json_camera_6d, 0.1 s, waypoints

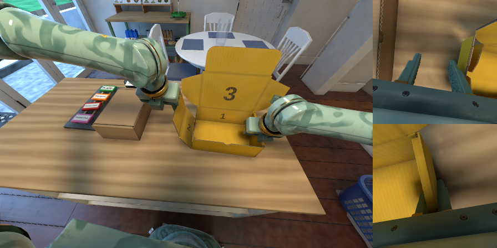R 252 39 484, 6 29 96, 99 11 -10, 9. L -69 -60 440, 8 27 96, 99 12 -11, 50. Base. Camera 420, 0 -63 -77
{"right": {"position": [0.252, 0.039, 0.484], "rotation": [0.135, -0.952, 0.275, 0.989, 0.112, -0.098], "gripper": 0.009}, "left": {"position": [-0.069, -0.060, 0.440], "rotation": [0.147, -0.954, 0.260, 0.986, 0.121, -0.113], "gripper": 0.050}, "base": [0.000, 0.000, 0.000]}

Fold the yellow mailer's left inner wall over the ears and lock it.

{"right": {"position": [0.253, 0.041, 0.487], "rotation": [0.128, -0.957, 0.259, 0.990, 0.106, -0.095], "gripper": 0.009}, "left": {"position": [-0.032, -0.065, 0.424], "rotation": [0.151, -0.953, 0.262, 0.985, 0.125, -0.116], "gripper": 0.070}, "base": [0.000, 0.000, 0.000]}
